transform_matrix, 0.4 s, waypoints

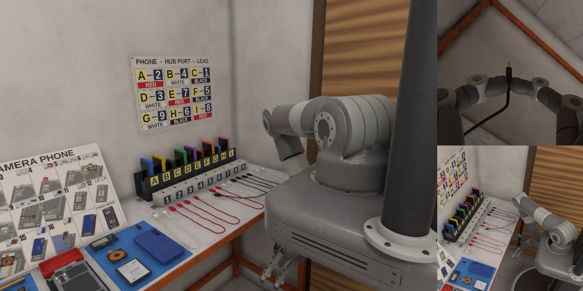R 378 -239 587, 77 -14 -62, -27 81 -52, 1, tips 0 -15 157, 30 123 158, 0 10 159, -30 126 156. Base. Camera -108 535 1267, 68 -68 -27, -72 -70 -4
matrix: -0.580 -0.272 0.768 0.378 -0.566 0.812 -0.140 -0.239 -0.586 -0.516 -0.625 0.587; gripper: 0.001; thumb: 0.000 -0.015 0.157; index: 0.030 0.123 0.158; middle: 0.000 0.010 0.159; ring: -0.030 0.126 0.156
base: 0.000 0.000 0.000

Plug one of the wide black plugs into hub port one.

matrix: -0.576 -0.272 0.771 0.368 -0.567 0.812 -0.138 -0.239 -0.588 -0.517 -0.622 0.637; gripper: 0.000; thumb: 0.000 -0.003 0.150; index: 0.030 0.126 0.155; middle: 0.000 -0.011 0.146
